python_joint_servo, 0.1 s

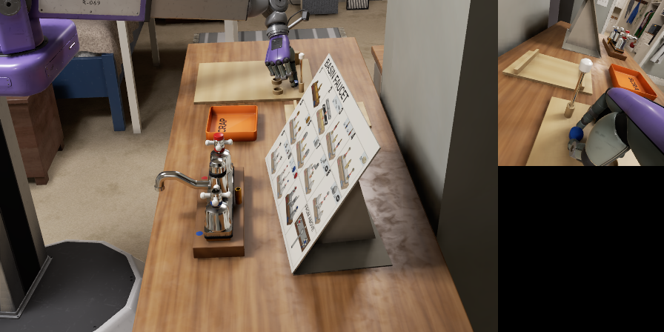R joints -31 78 271 -39 -91 142, 741 261 26, 34 -5 -94, -16 -99 0, 3, tips 15 33 122, 15 65 122, 7 36 85, -8 31 77, -18 32 69. Torso joints 708. Camera 832 -1480 824, -11 84 -53, 99 11 -4
arm.servo_j([-0.548, 1.361, 0.271, -0.686, -1.594, 2.471])
arm.gripper.move(0.003)
arm.move_thumb(0.015, 0.033, 0.122)
arm.move_index(0.015, 0.065, 0.122)
arm.move_middle(0.007, 0.036, 0.085)
arm.move_ring(-0.008, 0.031, 0.077)
arm.move_little(-0.018, 0.032, 0.069)
torso.move(0.708)

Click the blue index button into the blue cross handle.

arm.gripper.move(0.001)
arm.move_thumb(0.017, 0.047, 0.116)
arm.move_index(0.017, 0.051, 0.119)
arm.move_middle(0.007, 0.034, 0.081)
arm.move_ring(-0.008, 0.030, 0.073)
arm.move_little(-0.016, 0.031, 0.065)
